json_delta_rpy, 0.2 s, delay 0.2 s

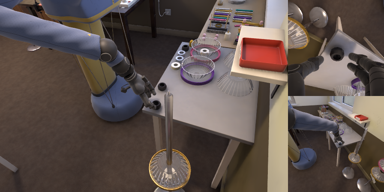R 726 -433 807, 36 25 -90, -58 81 0, 66, tips 0 -45 177, 15 44 178, -15 43 178. Base. Camera 1082 -972 1500, -42 56 -71, 85 51 -10

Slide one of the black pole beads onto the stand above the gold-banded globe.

{"arm": {"position": {"x": 0.8, "y": 0.9, "z": -5.7}}}
